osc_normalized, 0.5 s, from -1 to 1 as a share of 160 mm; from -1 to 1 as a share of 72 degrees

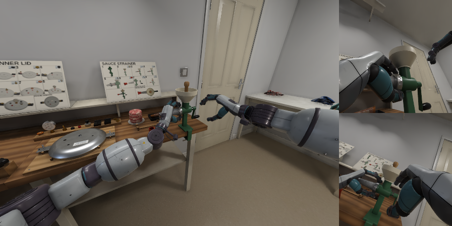R 850 -256 1026, 59 51 -62, 59 25 77, 76, tips 21 9 153, 30 106 155, 6 106 155. L 934 -108 995, 74 -64 -19, -36 -15 -92, 55, tips 22 -17 153, 31 -92 155, 6 -93 155. Base. Head -4 23. Camera 270 -6 1265, 92 -6 -39, -7 -100 0

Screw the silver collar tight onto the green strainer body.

[0.000, 0.000, 0.000, 0.000, 0.000, 0.000, -0.28, 0.000, 0.000, 0.000, 0.000, 0.000, 0.000, 0.000, 0.000, 0.000, 0.011, 0.001, 0.004, -0.111, 0.277, -0.002, -0.25, -0.006, 0.048, -0.001, -0.005, -0.095, -0.005, 0.000, -0.072, 0.001, 0.000, 0.000, 0.000, 0.000, 0.000]
